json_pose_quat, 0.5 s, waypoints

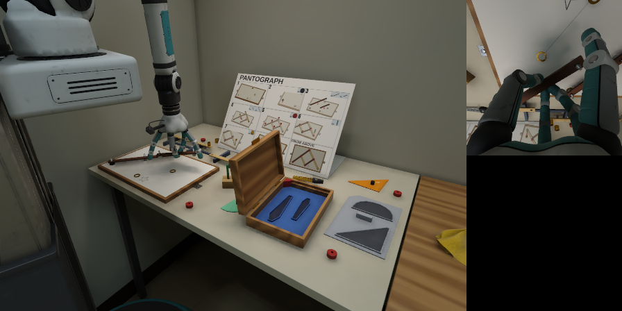R 342 253 857, 0 0 -100, 55 84 0, 12, tips 0 -15 146, 90 -29 145, 7 12 146, -7 12 145, -89 -29 145. Base. Camera 35 -615 1266, 48 76 -43, 84 -54 -2
{"arm": {"position": [0.342, 0.253, 0.857], "rotation": [0.002, 0.286, 0.958, 0.001], "gripper": 0.012, "thumb": [0.000, -0.015, 0.146], "index": [0.090, -0.029, 0.145], "middle": [0.007, 0.012, 0.146], "ring": [-0.007, 0.012, 0.145], "little": [-0.089, -0.029, 0.145]}, "base": [0.000, 0.000, 0.000]}

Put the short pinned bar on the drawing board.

{"arm": {"position": [0.257, 0.262, 0.844], "rotation": [0.001, 0.183, 0.983, -0.001], "gripper": 0.016, "thumb": [0.000, 0.017, 0.121], "index": [0.089, -0.029, 0.145], "middle": [0.000, -0.016, 0.127], "ring": [-0.001, -0.014, 0.128]}}
